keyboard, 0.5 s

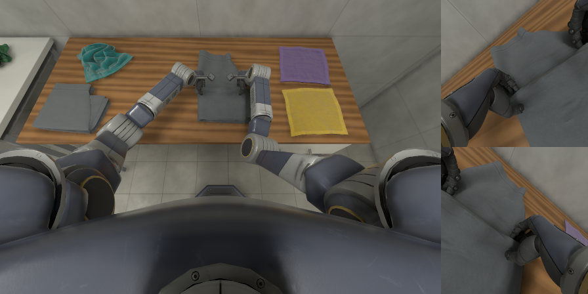R 101 647 575, -9 100 1, -9 -2 100, 35, tips 15 18 125, 21 63 126, 4 73 125, -13 64 122, -28 63 109. L -97 647 576, 9 100 2, -10 3 -100, 34, tips 15 -18 125, 21 -65 125, 4 -70 126, -12 -69 122, -28 -64 109. Base. Head 0 69. Camera 1465, 0 93 36, 100 0 0

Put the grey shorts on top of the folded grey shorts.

R> x21 thumb -1 8 0 index 0 -10 0 middle 0 -6 0 ring 0 -9 0 little 0 -8 0 L> x19 thumb 0 -7 0 index 0 8 0 middle 0 7 0 ring 0 8 -1 little 0 8 0
